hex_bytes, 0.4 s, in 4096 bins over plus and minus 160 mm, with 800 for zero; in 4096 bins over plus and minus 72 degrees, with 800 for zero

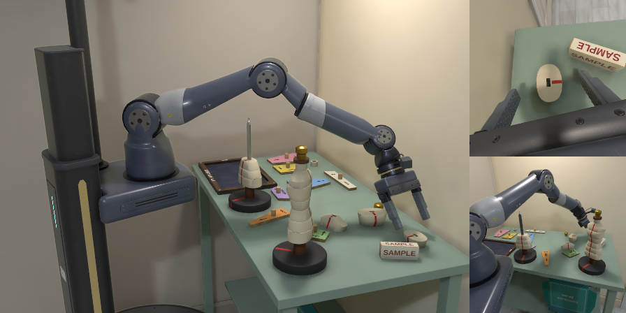R 443 576 1196, 30 82 -49, -86 0 -52, 92. Base. Camera 638, -1 31 95, 100 2 0

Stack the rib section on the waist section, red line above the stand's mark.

78A80497C8077FF7F462B800800800
